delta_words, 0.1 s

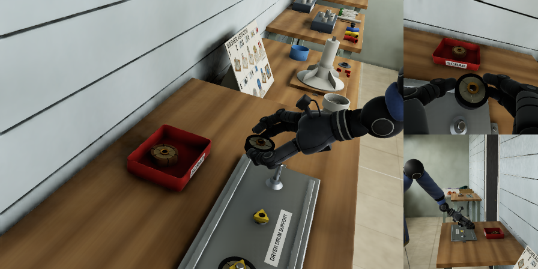R 179 436 661, -72 58 38, 36 -15 92, 53, tips 0 -38 167, 15 32 167, -15 43 170. Camera 536, 7 54 84, 99 -13 0

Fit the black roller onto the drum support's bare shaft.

R right 13 down 1 near 8 close 15t500508498i500500500m500489498
